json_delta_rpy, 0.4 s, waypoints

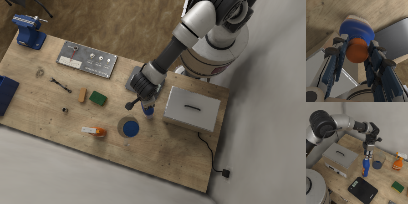R 174 -512 274, 0 0 -100, -100 6 0, 37. Camera 350 -570 1108, -19 10 -98, 46 89 0

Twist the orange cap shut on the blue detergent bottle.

{"arm": {"position": {"x": 0.0, "y": 0.0, "z": -10.9}, "grip": 0.23}}
